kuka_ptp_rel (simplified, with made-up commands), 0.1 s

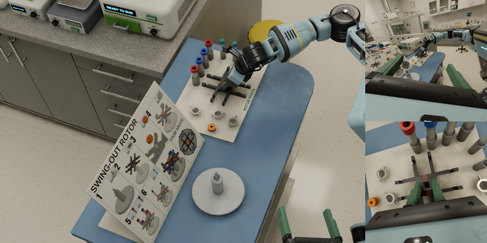R joints 112 77 -93 96 -116 65 54, 558 -543 956, 46 -24 -86, -46 -89 0, 28. L joints 70 38 -13 120 115 -65 135, 426 115 1226, 6 -100 -7, -93 -3 -37, 110. Torso joints 429. Base. Camera 616 591 2296, 7 -59 -81, -99 4 -11

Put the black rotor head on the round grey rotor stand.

R: PTP_REL {A1 1.51, A2 -0.41, A3 -0.13, A4 1.39, A5 1.20, A6 0.72, A7 -2.17}
R: GRIP(19.3)
L: PTP_REL {A1 -0.07, A2 -0.04, A3 -0.07, A4 -0.04, A5 -0.05, A6 0.01, A7 -0.06}
